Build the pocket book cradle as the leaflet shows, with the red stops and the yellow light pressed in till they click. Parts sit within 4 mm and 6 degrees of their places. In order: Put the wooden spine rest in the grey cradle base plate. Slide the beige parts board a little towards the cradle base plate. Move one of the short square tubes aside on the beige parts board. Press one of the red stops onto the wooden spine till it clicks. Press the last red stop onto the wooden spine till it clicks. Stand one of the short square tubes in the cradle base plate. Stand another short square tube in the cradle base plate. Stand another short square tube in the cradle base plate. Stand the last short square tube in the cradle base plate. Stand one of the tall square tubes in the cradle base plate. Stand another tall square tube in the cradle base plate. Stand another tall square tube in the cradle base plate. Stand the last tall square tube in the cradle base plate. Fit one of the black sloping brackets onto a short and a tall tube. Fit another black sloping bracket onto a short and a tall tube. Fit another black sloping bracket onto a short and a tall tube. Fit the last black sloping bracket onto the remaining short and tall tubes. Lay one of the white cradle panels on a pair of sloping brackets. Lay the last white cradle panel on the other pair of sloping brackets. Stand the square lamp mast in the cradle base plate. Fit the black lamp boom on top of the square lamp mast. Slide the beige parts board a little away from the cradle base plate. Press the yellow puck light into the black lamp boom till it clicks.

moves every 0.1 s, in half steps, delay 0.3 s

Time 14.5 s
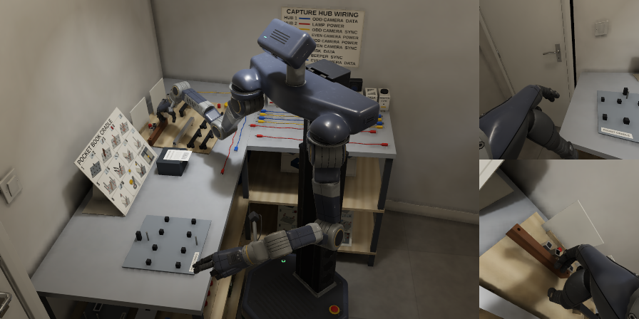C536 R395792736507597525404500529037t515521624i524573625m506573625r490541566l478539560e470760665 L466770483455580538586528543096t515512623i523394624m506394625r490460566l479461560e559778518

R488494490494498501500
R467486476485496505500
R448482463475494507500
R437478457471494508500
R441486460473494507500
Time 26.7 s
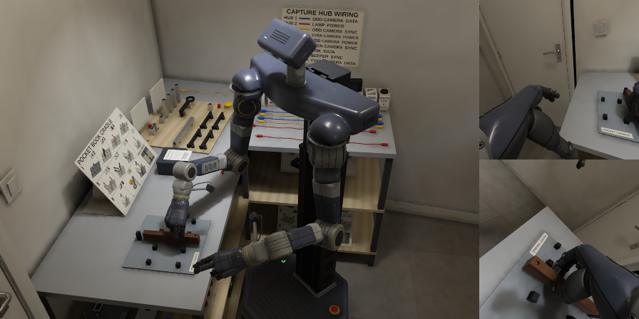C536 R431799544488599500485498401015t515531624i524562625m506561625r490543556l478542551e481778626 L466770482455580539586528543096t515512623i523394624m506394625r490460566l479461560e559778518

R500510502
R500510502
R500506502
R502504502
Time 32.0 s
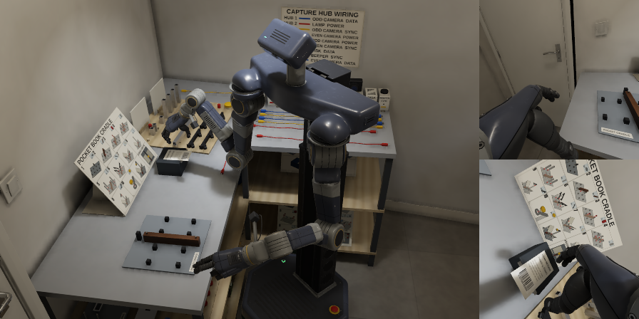C536 R418771666504594535402510485070t515504624i524589625m506589625r490540566l478539559e486778635 L466770483455580538586528543096t515512623i523394624m506394625r490460566l479461560e559778518

R488480604509530502500
R488480604509530502500e474476546
R490482604507530503500
R490482604507532503500
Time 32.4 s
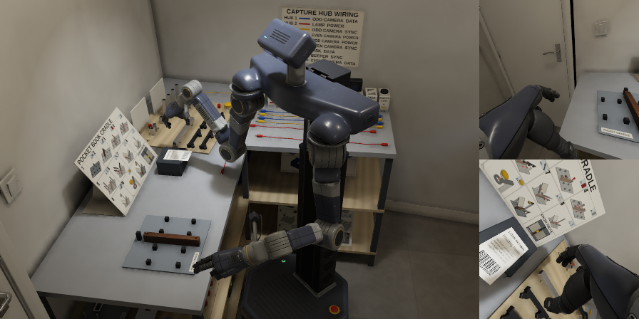C536 R416767689512592537401509509070t515504624i524589625m506589625r490540566l478539559e478775643 L466770483455580538586528543096t515512623i523394624m506394625r490460566l479461560e559778518

R489482602509532502500
R488482598509530502500
R490484583507524503500
R494488564507518503500
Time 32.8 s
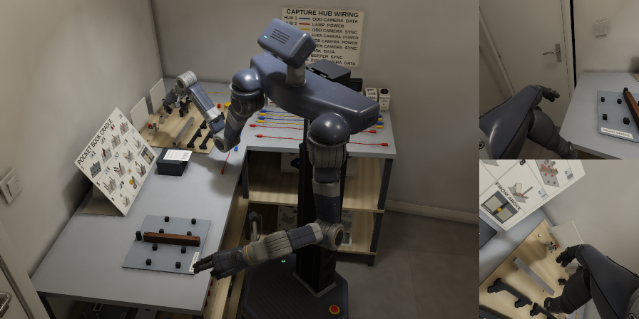C536 R414763712520590538406507532070t515504624i524589625m506589625r490540566l478539559e472769653 L466770483455580538586528543096t515512623i523394624m506394625r490460566l479461560e559778518

R498492533504510501500
hold
R502498498
hold
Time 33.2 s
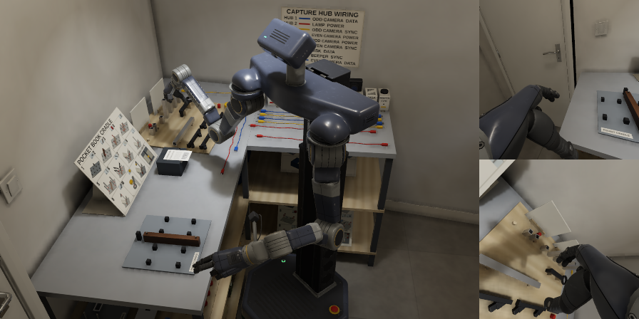C536 R412761728525589538412505547070t515504624i524589625m506589625r490540566l478539559e467762660 L466770483455580538586528543096t515512623i523394624m506394625r490460566l479461560e559778518

hold
hold
R504500499
hold
R504498497
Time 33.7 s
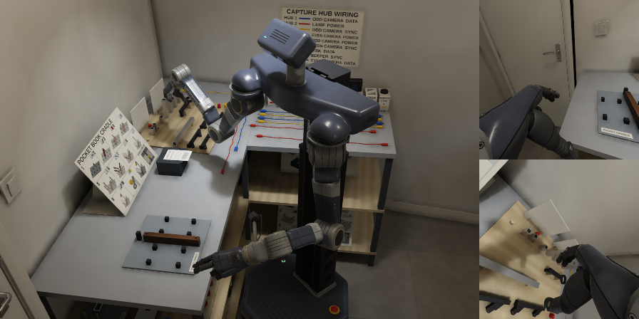C536 R412761729525589538413504548070t515504624i524589625m506589625r490540566l478539559e467762661 L466770483455580538586528543096t515512623i523394624m506394625r490460566l479461560e559778518

hold
hold
hold
R504502499 L502504500
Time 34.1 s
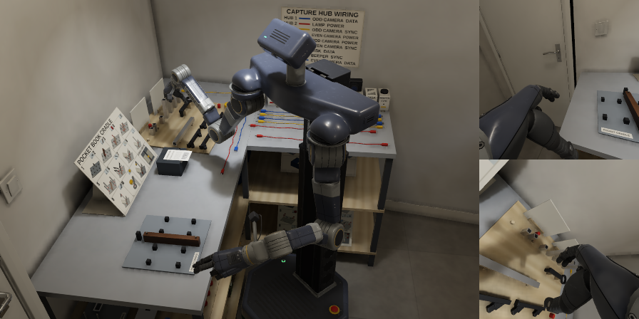C536 R412761729525589538412504548070t515504624i524589625m506589625r490540566l478539559e467762661 L466770483455580538586528543096t515512623i523394624m506394625r490460566l479461560e559778518

R504512499e503514504 L502514500e500514498
R502526502e503530504 L502526500e500530498
R502538502e500540502 L504538499e500540500
R502546500e504544497 L502548500e501542504
R504548499e503546495 L502550500e501542504
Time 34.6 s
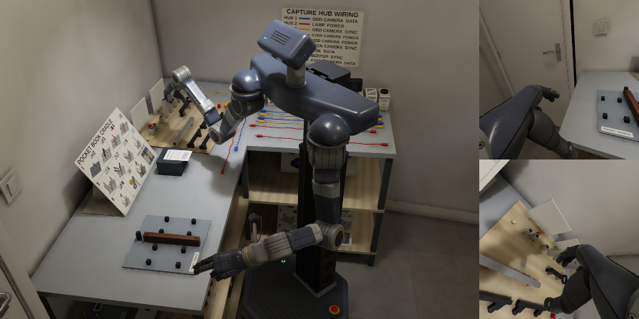C536 R412763728525589538412504548070t515504624i524589625m506589625r490540566l478539559e467763660 L466773483455580538586528543096t515512623i523394624m506394625r490460566l479461560e559779518

R504544499e502544498 L504546499e501542504
R502540500e500542500 L504542499e500542500
R502538500e500542500 L502538500e500542498
R502538500e500540500 L502538500e500540498
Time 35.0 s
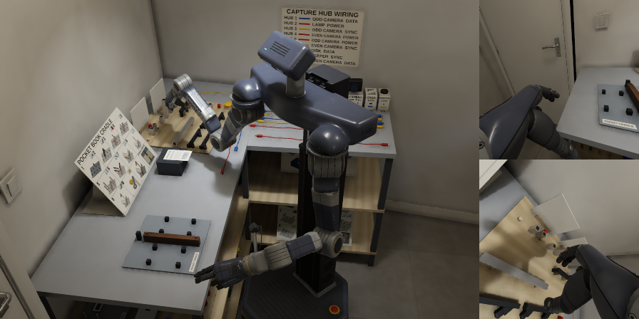C536 R412773729525589538413504548070t515504624i524589625m506589625r490540566l478539559e468773660 L466783483455580538586528543096t515512623i523394624m506394625r490460566l479461560e559788519

R502536500e500540500 L502538500e500540498
R504538499e500540500 L502540500e500540500
R504538499e500540500 L504538499e500540500
R502538500e500540500 L504540499e500540500
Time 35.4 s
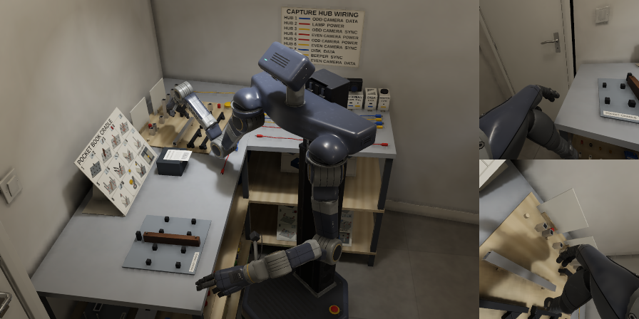C536 R412781729525589538412504548070t515504624i524589625m506589625r490540566l478539559e468782660 L466791483455580538586528543096t515512623i523394624m506394625r490460566l479461560e559797519

R502536500e500540500 L502538500e500540498
R502530500e496536503 L502530500e499538494
R502516500e495526505 L502516500e500530490
hold
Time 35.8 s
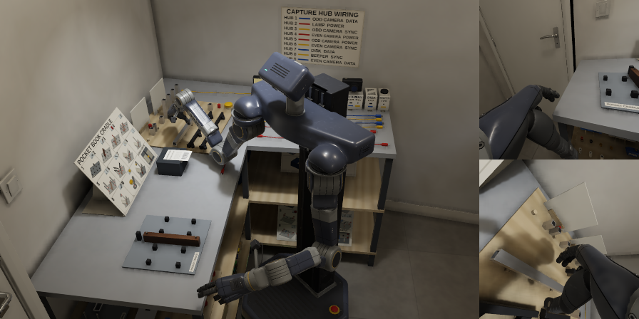C536 R412791729525589538412504548070t515504624i524589625m506589625r490540566l478539559e468790660 L466801483455580538586528543096t515512623i523394624m506394625r490460566l479461560e559806519

hold
hold
hold
hold
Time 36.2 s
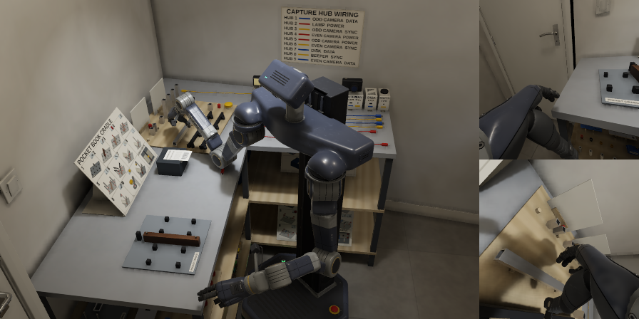C536 R412794729525589538412504548070t515504624i524589625m506589625r490540566l478539559e467796661 L466804483455580538586528543096t515512623i523394624m506394625r490460566l479461560e559812518

R499494535502510502500
R493488571504522501500
R492482593507528503500
R490480604507530503500
R490480608507532503500
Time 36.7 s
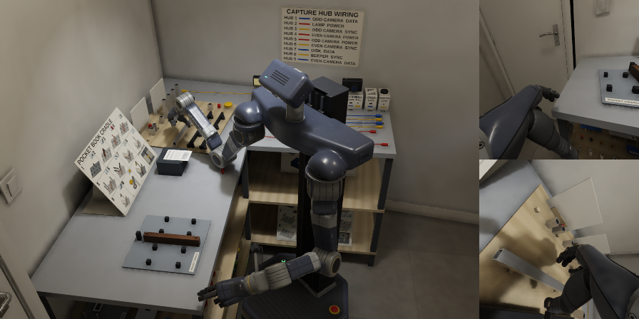C536 R412794731526589538414504551070t515504624i524589625m506589625r490540566l478539559e466795662 L466804483455580538586528543096t515512623i523394624m506394625r490460566l479461560e559812518

R490480604507530503500
R490482594509526502500
R492482585509524502500
R493494571507522503500
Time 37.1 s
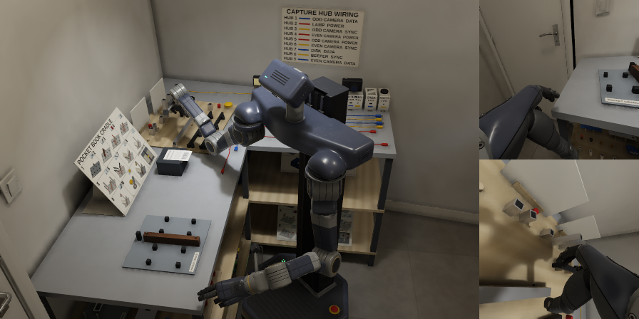C536 R410791750533588535425501566070t515504624i524589625m506589625r490540566l478539559e460782671 L466804483455580538586528543096t515512623i523394624m506394625r490460566l479461560e559812518

R497520547505514503500
R499534525505506503500
R500522510
hold
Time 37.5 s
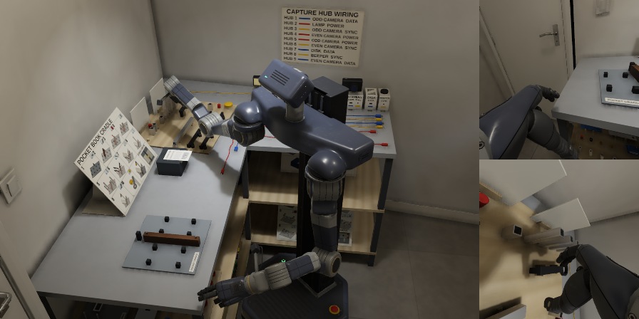C536 R408788771539587531442497581070t515504624i524589625m506589625r490540566l478539559e454763679 L466804483455580538586528543096t515512623i523394624m506394625r490460566l479461560e559812518

R504500499500500500500
R504498499
hold
R502506498
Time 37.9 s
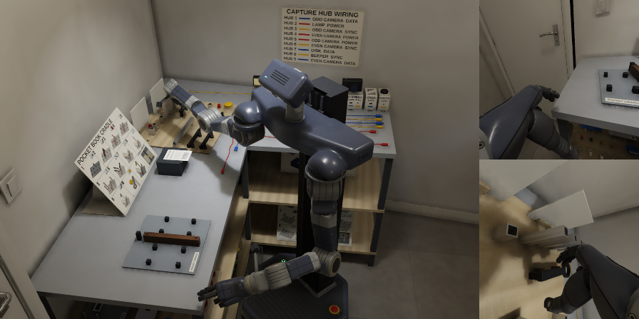C536 R408793775539586531444495583070t515504624i524589625m506589625r490540566l478539559e454760680 L466804483455580538586528543096t515512623i523394624m506394625r490460566l479461560e559812518

R500530498
R500548500
R502548500
R504538497
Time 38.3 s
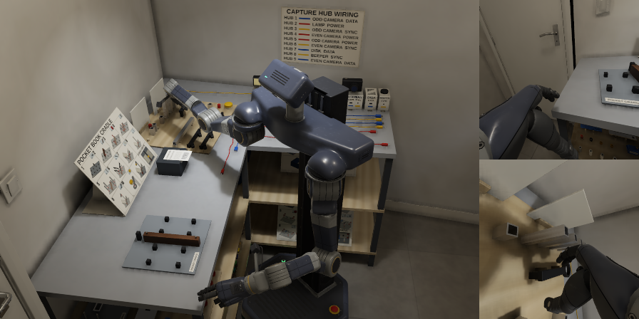C536 R408794775539586531444495583070t515504624i524589625m506589625r490540566l478539559e454760680 L466804483455580538586528543096t515512623i523394624m506394625r490460566l479461560e559812518

R505528493
R508520488
R513508483
R515502481
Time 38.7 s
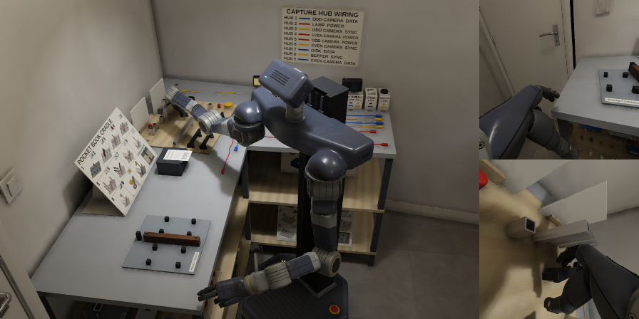C536 R407804775539586531444496583070t515504624i524589625m506589625r490540566l478539559e454763679 L466804483455580538586528543096t515512623i523394624m506394625r490460566l479461560e559812518

R515498481
R513498483
R513498483m500496500
R515498481i499495501m501493500
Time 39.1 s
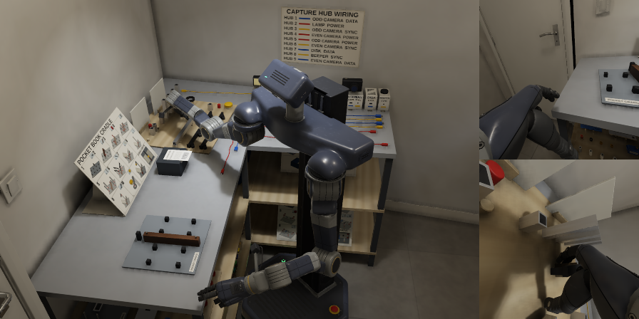C536 R409806771539586532444495583071t515504624i524589625m506591625r490540566l478539559e457771677 L466804483455580538586528543096t515512623i523394624m506394625r490460566l479461560e559812518

R516498479i499492501m501491500
R513498483i499492501m501490500
R508500490i499491500m501489499
hold
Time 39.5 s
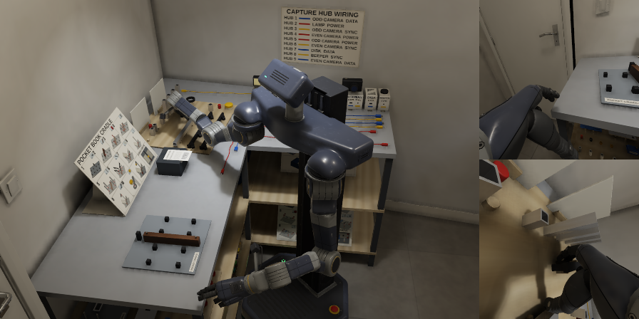C536 R411806769539586532444495583076t515504624i524595625m506595625r490540566l478539559e459776675 L466804483455581538586528543096t515512623i523394624m506394625r490460566l479461560e559812518

Ri498492500m501491499
Rm501491499
Ri498492501m501491499 L504500499
Rm501490499
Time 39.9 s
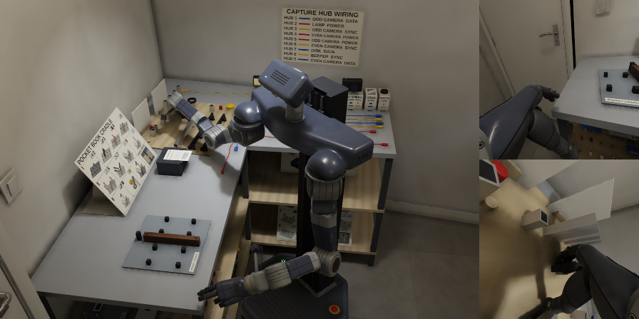C536 R412806767539586532444495583072t515504624i525591625m506592625r490540566l478539559e459779674 L466804483455580538586528543096t515512623i523394624m506394625r490460566l479461560e559812518

R510498490
R516498479i498491500
R521500471
R523500471i498493500m502492499
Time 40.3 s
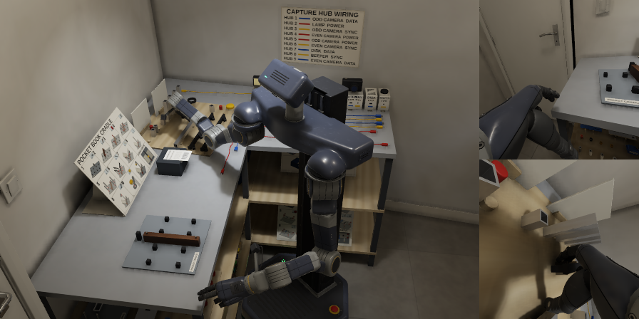C536 R412806767539586532444495583072t515504624i524591625m506591625r490540566l478539559e459778674 L466804483455581538586528543096t515512623i523394624m506394625r490460566l479461560e559812518

R523500473
R521500473m502494499
R521500473i498495500
R521500473m501495499
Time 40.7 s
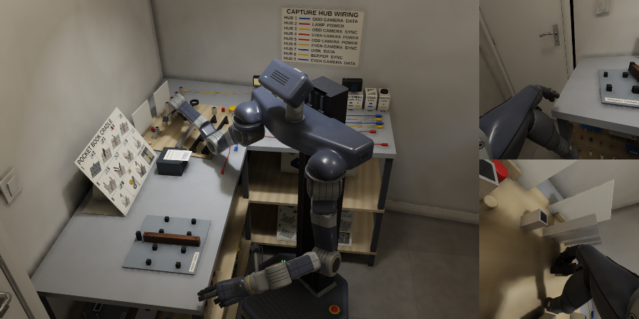C536 R415806762539587532444495583068t515504624i524588625m506587625r490540566l478539559e462784671 L466804483455580538586528543096t515512623i523394624m506394625r490460566l479461560e559812518

R517500480
R510500490i498496500m501496499
Ri498496501
hold
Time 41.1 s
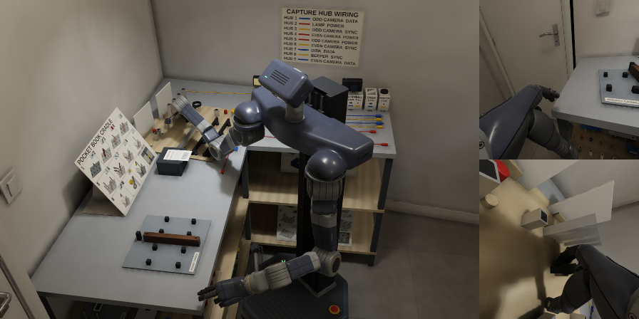C536 R419806757539587532444495583068t515504624i524588625m506587625r490540566l478539559e465789668 L466804483455580538586528543096t515512623i523394624m506394625r490460566l479461560e559812518

Rm501496500
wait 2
R493498503m501496499
R476494511i499495500m501497499
R474480511
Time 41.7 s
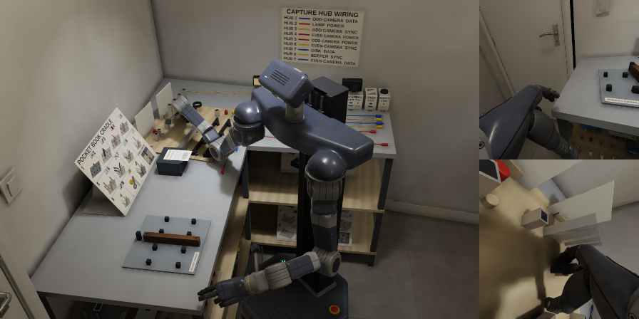C536 R419806756539587532444495583070t515504624i523589626m506588625r490540566l478539559e465790667 L466804483455580538586528543096t515512623i523394624m506394625r490460566l479461560e559812518

R481462506t500504500i501500499m500498500e485470519
R493444503t500512500i501494499m499500500
R500428502t500513501i501489500m499501501
R502412498t500507500i501494500m500500501
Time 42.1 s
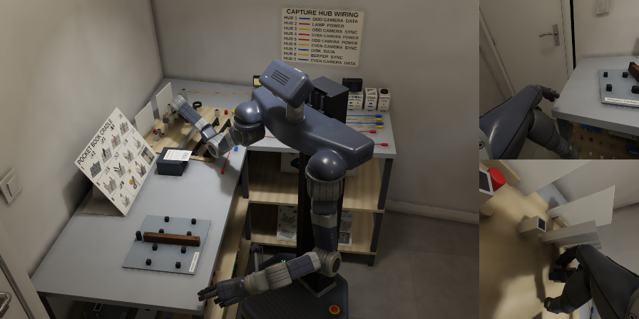C536 R415805758539586531444496583066t515504624i522584626m507586624r490540566l478539559e462786669 L466804483455580538586528543096t515512623i523394624m506394625r490460566l479461560e559812518

R500404490498496500500t500503500i500499500m500495500
R496424470498484500500t500499500i500498500m500498500
R494454446498472500500t500503500i500497500m500492500
R491486434498466498500t500504500m500495500
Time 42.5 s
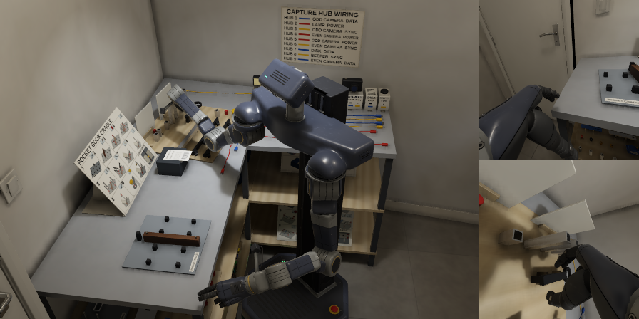C536 R414790758539586531444495583050t515516625i524576626m506586625r490540566l478539559e459780673 L466804483455580538586528543096t515512623i523394624m506394625r490460566l479461560e559812518

R491504432498466498500m500495500
R491526432498466498500m500495500
R491542434498466498500t500505499i500496499m500497499
R491546443498470498500t500501500i500499500m500499500
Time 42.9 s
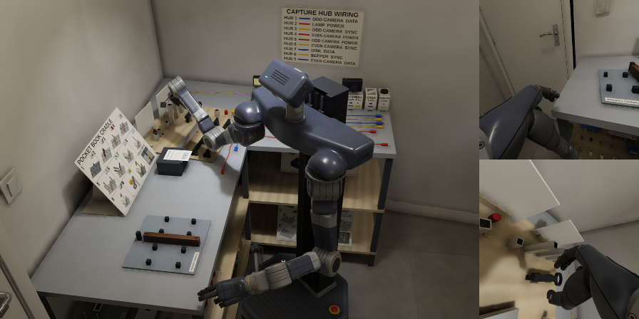C536 R412779748533587537430496571043t515518624i524574625m506578625r490540566l478539559e459781671 L466804483455580538586528543096t515512623i523394624m506394625r490460566l479461560e559812518

R493540454498476498500m500499500
R497524472498486500500
Ri500501500
R504500499
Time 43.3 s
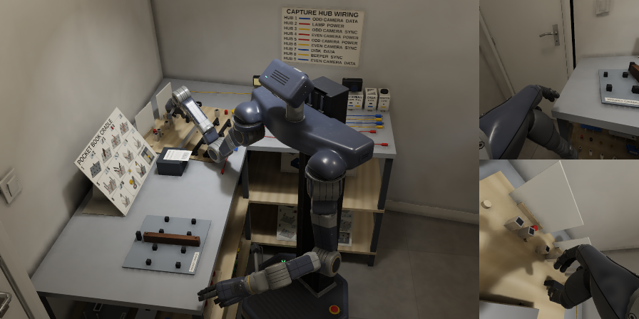C536 R409787735524587543415498552036t515522624i524571625m506574625r490540566l478539559e464792664 L466804483455580538586528543096t515512623i523394624m506394625r490460566l479461560e559812518

hold
R502498500500500500500
R502498500
R502496500 L502496500
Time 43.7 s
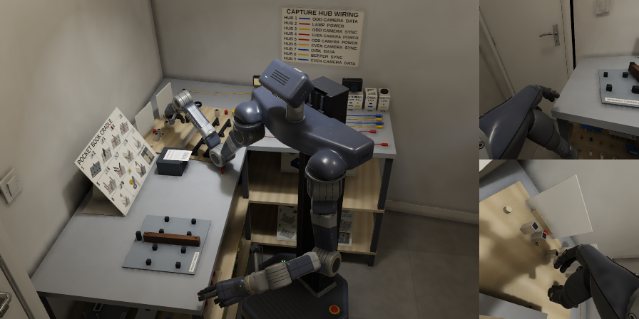C536 R408790731522587544412498547038t515521624i524573625m506574625r490540566l478539559e466794662 L466804483455580538586528543096t515512623i523394624m506394625r490460566l479461560e559812518

R504486499e505486505 L502486500e500488498
R502468500e505468505 L502470500e500470500
R502454502e501456504 L502456500e500458498
R504446501e496452503 L504448499e499456494
R504448499e496454503 L504448499e499456494
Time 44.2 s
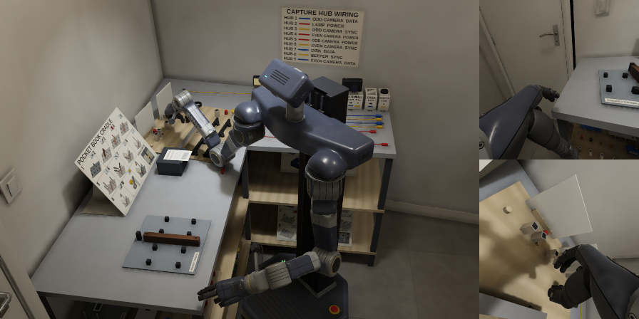C536 R408789731522587544411499546038t515521624i524573625m506574625r490540566l478539559e466793662 L466803483455580539586528543096t515512623i523394624m506394625r490460566l479461560e559811518

R502454498e498458500 L502454500e500458498
R502458500e500460500 L502458500e500460500
R502460500e500460500 L502462500e500460502
R502470500e503464495 L502472500e502460508
